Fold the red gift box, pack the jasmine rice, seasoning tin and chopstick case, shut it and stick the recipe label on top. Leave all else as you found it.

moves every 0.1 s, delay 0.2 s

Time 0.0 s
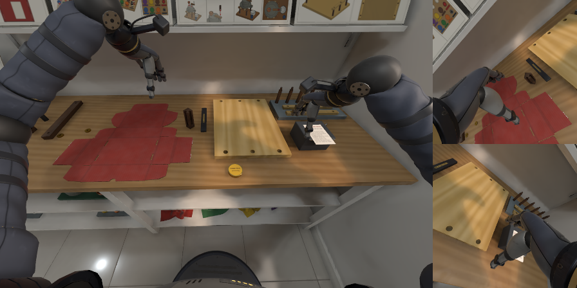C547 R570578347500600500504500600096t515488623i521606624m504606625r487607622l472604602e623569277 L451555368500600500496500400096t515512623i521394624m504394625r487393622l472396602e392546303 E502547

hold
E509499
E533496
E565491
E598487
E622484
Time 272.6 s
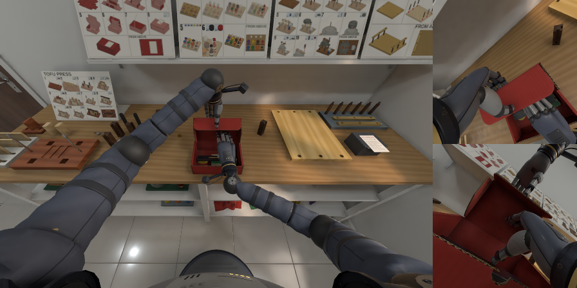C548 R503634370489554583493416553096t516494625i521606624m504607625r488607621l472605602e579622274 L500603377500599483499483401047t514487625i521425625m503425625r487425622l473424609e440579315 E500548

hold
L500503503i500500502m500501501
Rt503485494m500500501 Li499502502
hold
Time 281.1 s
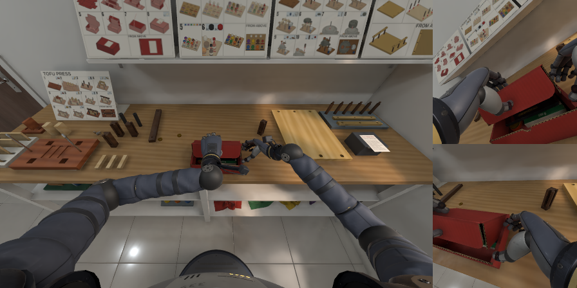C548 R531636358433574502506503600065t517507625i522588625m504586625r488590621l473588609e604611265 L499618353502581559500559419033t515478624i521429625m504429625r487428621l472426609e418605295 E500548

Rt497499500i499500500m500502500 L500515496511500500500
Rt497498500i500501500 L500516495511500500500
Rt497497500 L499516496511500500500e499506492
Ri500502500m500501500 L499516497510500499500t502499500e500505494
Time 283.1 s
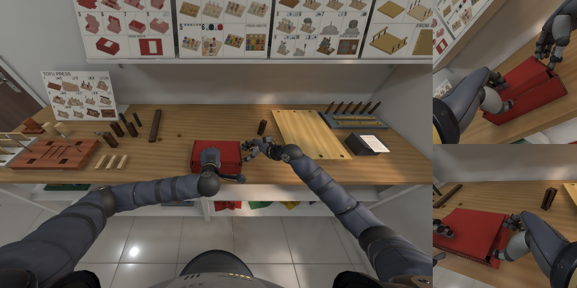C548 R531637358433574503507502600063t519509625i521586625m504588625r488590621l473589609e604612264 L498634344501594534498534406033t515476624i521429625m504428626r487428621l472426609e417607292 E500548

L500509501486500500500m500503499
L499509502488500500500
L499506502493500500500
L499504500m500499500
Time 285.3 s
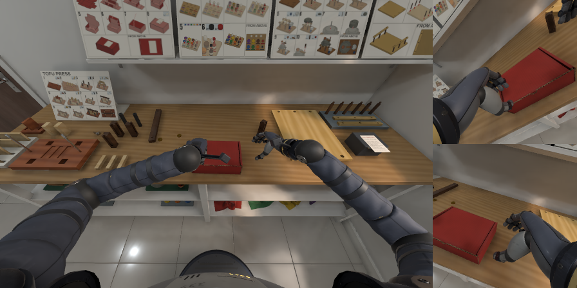C548 R542619351455587518502481598070t515505625i521589625m504589625r488590621l473589609e616602260 L485623343501598518494518402033t515477624i521430625m504430625r487428621l472426609e406600292 E500548

R539468472522498472500 L449481494509504499500
R536470473521498472500 L442480495511504498500e439470456
R521483485513498483500 L440480497511504498500e440461449
L441481498510504499500e447455445
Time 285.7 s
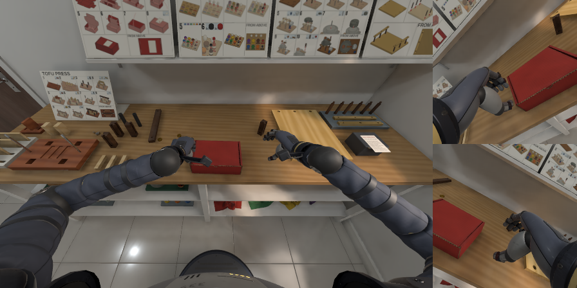C548 R557608343484590540490458590070t515505625i521589625m504589625r488590621l473589609e628589247 L468616342504596529490529405033t515477624i521430625m504430625r487428621l472426609e384591278 E500548

R501501502 L441482500510505499500e455447441
L449484499509504499500
L471490497506502500500
L492496498502501500500
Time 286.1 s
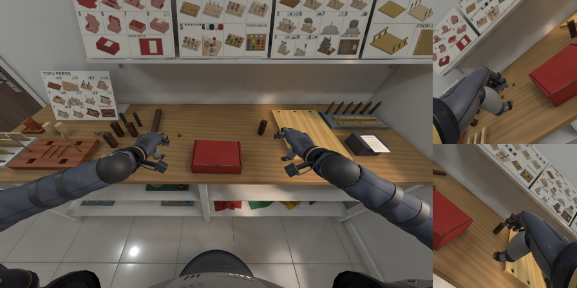C548 R560606341492588546485453587070t515505625i521589625m504589625r488590621l473589609e629586245 L442608342508590543485544411033t515477624i521430625m504430625r487428621l472426609e364570254 E500548

hold
hold
hold
hold
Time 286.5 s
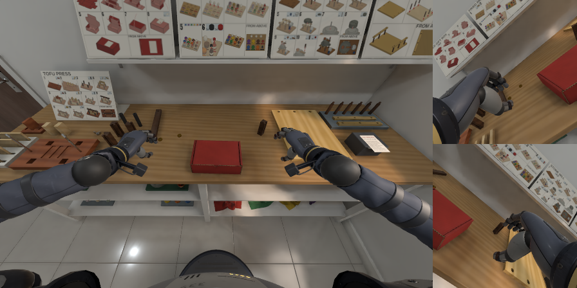C548 R560606341492588546485453587070t515505625i521589625m504589625r488590621l473589609e629586245 L438606342509588546484547413033t515477624i521430625m504430625r487428621l472426609e363568252 E500548

R499499498 L499500498
R499498498 L499499498
R500499498
hold
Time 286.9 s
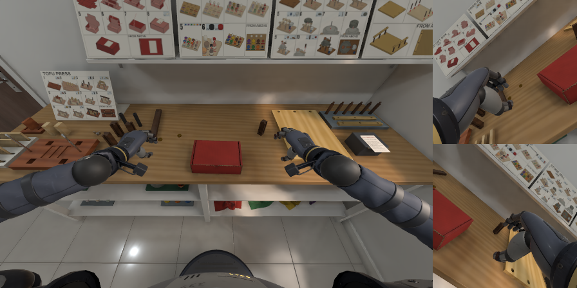C548 R560606341492588546485453587070t515505625i521589625m504589625r488590621l473589609e629586245 L438606341509588546484547413033t515477624i521430625m504430625r487428621l472426609e363568252 E500548

R500500500
hold
hold
B501500496
B502500490
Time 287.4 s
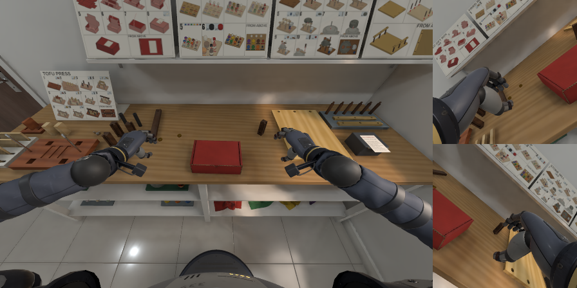C548 R560605341492588546485453587070t515505625i521589625m504589625r488590621l473589609e630586245 L438606341509588546484547413033t515477624i521430625m504430625r487428621l472426609e363567252 E500548

B504500482
B506500475
R501500500 L501500501 B507500468
B509500462
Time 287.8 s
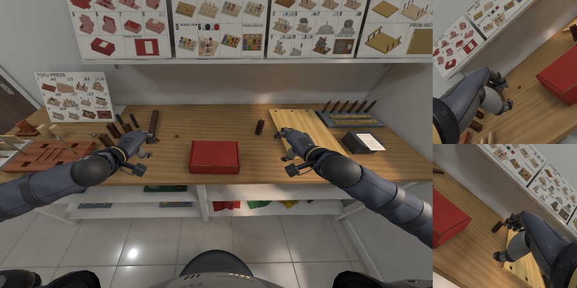C548 R560605341492588546485453587070t515505625i521589625m504589625r488590621l473589609e630586244 L438605341509588546484547413033t515477624i521430625m504430625r487428621l472426609e363567254 E500548

R501500500500501500500 L501500500 B510500456
R501500500 L501500500 B511499450
B513499444
B514499440
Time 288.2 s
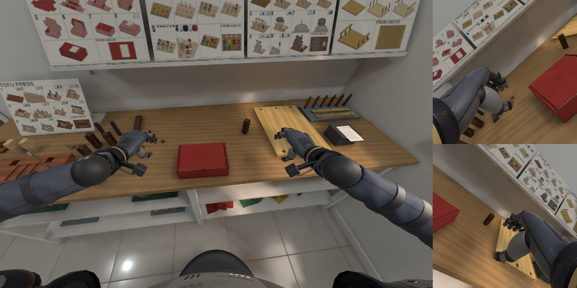C548 R560605340492588546486453587070t515505625i521589625m504589625r488590621l473589609e630586243 L438606341509588546484547413033t515477624i521430625m504430625r487428621l472426609e364568255 E500548

L501500501 B515499435
B516499430
B517499427
R501500500 L501500500 B517499424
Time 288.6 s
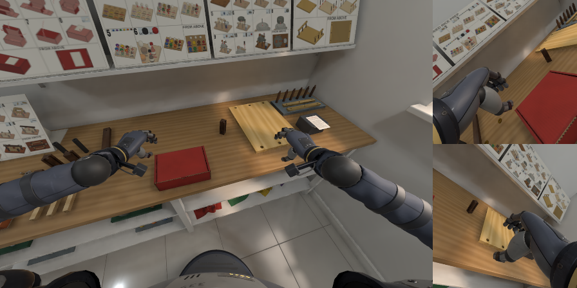C548 R561605340492588547486453587070t515505625i521589625m504589625r488590621l473589609e630586242 L438606341509588546484547413033t515477624i521430625m504430625r487428621l472426609e364568257 E500548

B518499421
R501500499 B519498418
B519498417
B519498417
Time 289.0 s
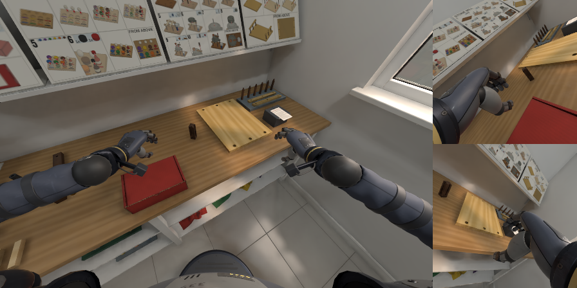C548 R561605340492588546486453587070t515505625i521589625m504589625r488590621l473589609e631586242 L438606342509588546484547413033t515477624i521430625m504430625r487428621l472426609e364568258 E500548

B519498417
B519498416
B519498417
B519498418
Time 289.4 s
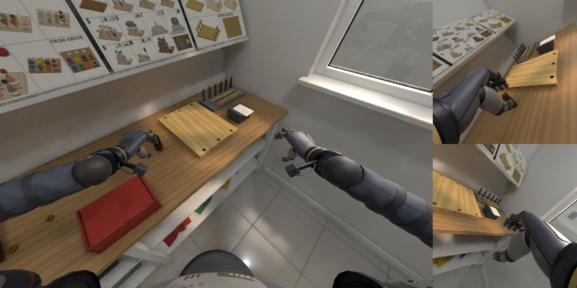C548 R561605340492588546486453587070t515505625i521589625m504589625r488590621l473589609e631586242 L438606341509588546484547413033t515477624i521430625m504430625r487428621l472426609e364568257 E500548

B519498420
B518498423
B517499426
B516499430
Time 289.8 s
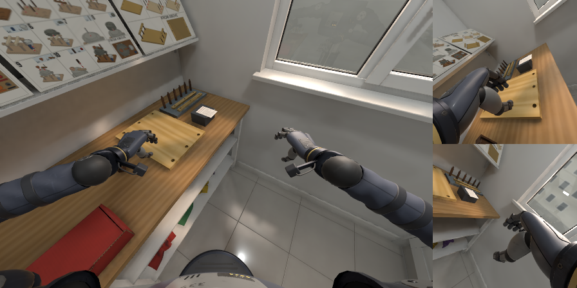C548 R561605340492588546486453587070t515505625i521589625m504589625r488590621l473589609e630586242 L438606341509588546484547413033t515477624i521430625m504430625r487428621l472426609e364568257 E500548

B515499433
R500500500 B514499436
B513499441
B512499447
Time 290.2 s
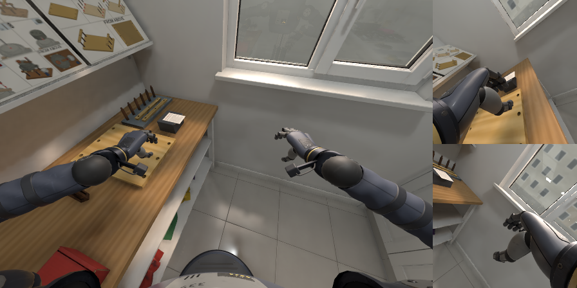C548 R561605340492588546486453587070t515505625i521589625m504589625r488590621l473589609e630586242 L438606341509588546484547413033t515477624i521430625m504430625r487428621l472426609e364568256 E500548

B511499454
L499500499 B509499460
R499500500 B508499465
B506499471
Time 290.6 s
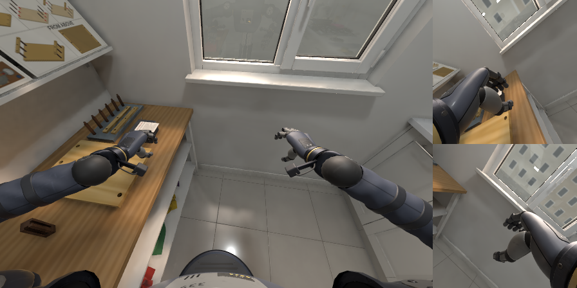C548 R561605340492588546486453587070t515505625i521589625m504589625r488590621l473589609e630586243 L438606341508588546484547413033t515477624i521430625m504430625r487428621l472426609e363568254 E500548

L500499499 B505499479
R499499500 L499499499 B503499486
B501499493
hold
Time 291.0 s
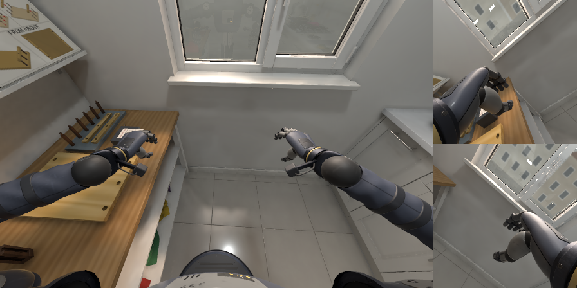C548 R560606340492588546486453587070t515505625i521589625m504589625r488590621l473589609e629587245 L438606341508588546484547413033t515477624i521430625m504430625r487428621l472426609e363568252 E500548

hold
hold
hold
L499500502502502502500l500501500 B500500500
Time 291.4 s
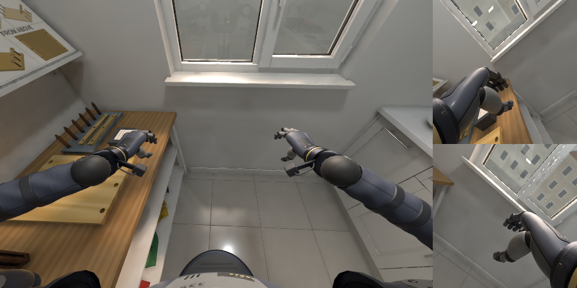C548 R560605341492588547486453587070t515505625i521589625m504589625r488590621l473589609e629587246 L438605341509588546484547413033t515477624i521430625m504430625r487428621l472426609e363568252 E500548

L492498508510510513500t500497500i500502500r500504500l500504500
L485496515519519524500t501483496i500509498m500504499
L481496519521523530500t500496499i500502499m500501500
L480498521520523533500t502484495i500509498m500505499
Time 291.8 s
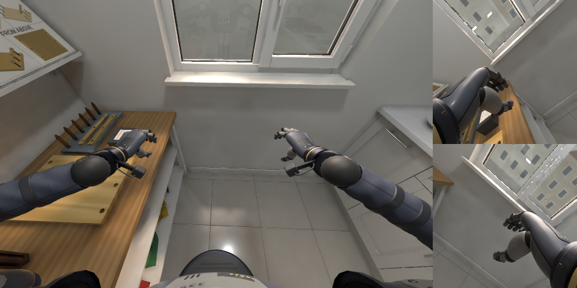C548 R560605341492588546486453587070t515505625i521589625m504589625r488590621l473589609e629587245 L435605344502584554469552421030t515475624i521431625m504430625r487431621l472429609e362565249 E500548

L481499522516521536500t500507502i500497501m500501501
L482499521511518537500t500497500i500501500m500501500
L485499519506514534500t499510503i500495501m500499501
L487500516503510531500
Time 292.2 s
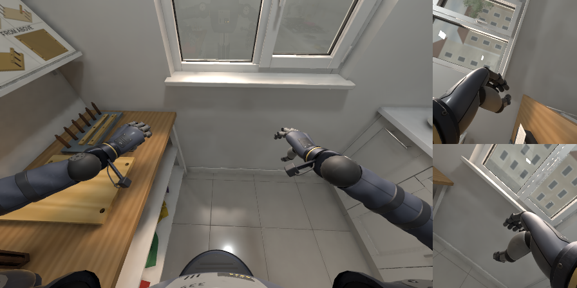C548 R560605341492588547486453587070t515505625i521589625m504589625r488590621l473589609e629587245 L426603354486563576422540452017t516466622i521436624m504433625r487432621l472430609e362563249 E500548

L488501515502508531500i500498501
L486502516500507534500
L484503519497507538500
L484505520493506542500
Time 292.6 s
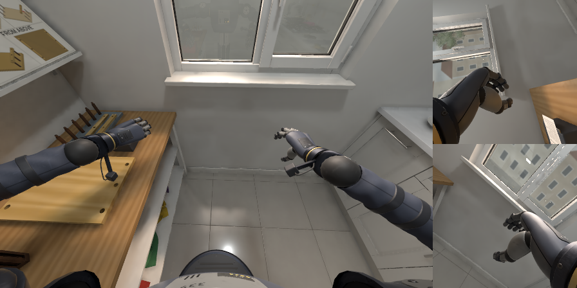C548 R560605341492588547486453587070t515505625i521589625m504589625r488590621l473589609e629587245 L420603362471549582406500467026t515473624i521433625m504433625r487432621l472430609e363561255 E500548

L484507521490504544500e513497539
L484507522487502544500
L484507522485500543500
L484509522482498542500
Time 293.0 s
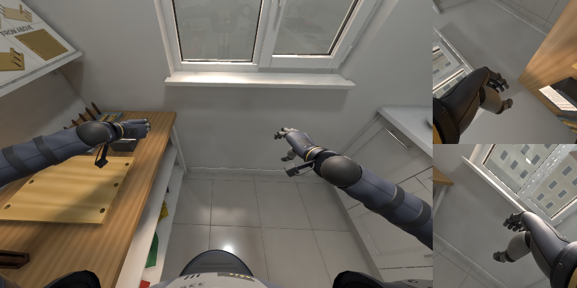C548 R560605341492588547486453587070t515505625i521589625m504589625r488590621l473589609e629587245 L412605371451533581422441477026t515473624i521433625m504433625r487432621l472430609e368560271 E500548

L483511522481496541500
L486518519482496535500
L489529515486496528500
L492537510492498517500
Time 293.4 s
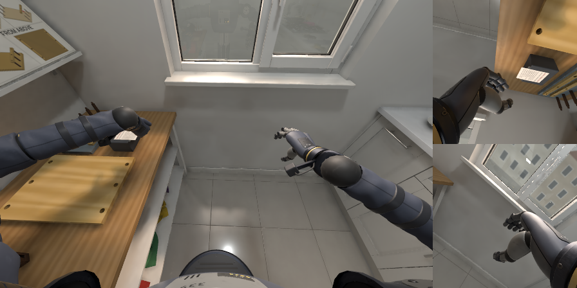C548 R560605341492588547486453587070t515505625i521589625m504589625r488590621l473589609e629587245 L404608380433518572472404497026t515473624i521433625m504433625r487432621l472430609e382560292 E500548

L495542504497499507500e516516511
L496542501
L497539501
L498535502
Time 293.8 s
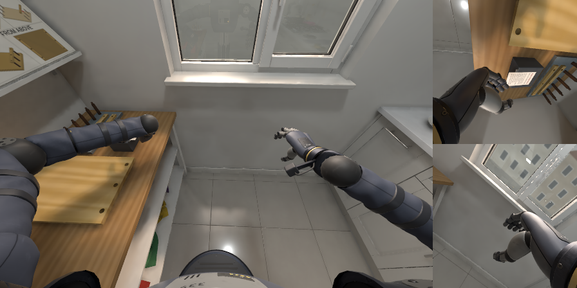C548 R560605340492588546486453587070t515505625i521589625m504589625r488590621l473589609e629587245 L401624383428510568493401507026t515473624i521433625m504433625r487432621l472430609e391567298 E500548

L498530503
L498520502
hold
hold
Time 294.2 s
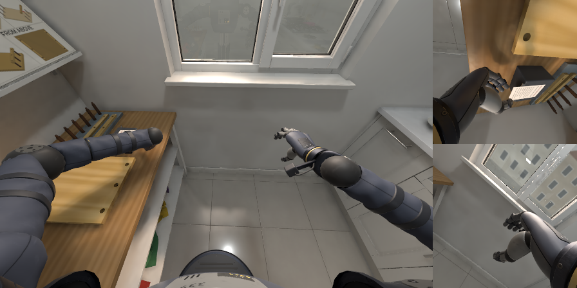C548 R560606340492588546486453587070t515505625i521589625m504589625r488590621l473589609e629587245 L399638384428510568493400507026t515473624i521433625m504433625r487432621l472430609e394574299 E500548

hold
hold
hold
hold
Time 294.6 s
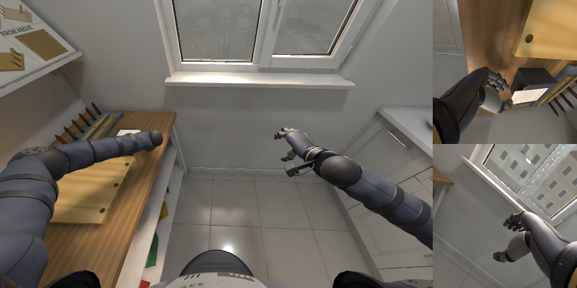C548 R560606341492588546486453587070t515505625i521589625m504589625r488590621l473589609e629587245 L399639384428510569493401507026t515473624i521433625m504433625r487432621l472430609e394574299 E500548

R500500500 L500500501
hold
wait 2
R500500500 L494500507
L488499514
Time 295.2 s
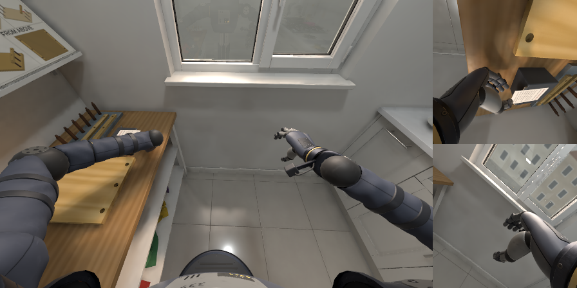C548 R560606341492588546486453587070t515505625i521589625m504589625r488590621l473589609e629587245 L400639385428510569492401507026t515473624i521433625m504433625r487432621l472430609e395574299 E500548

L487499515
L489500512
L490500510
L490500508
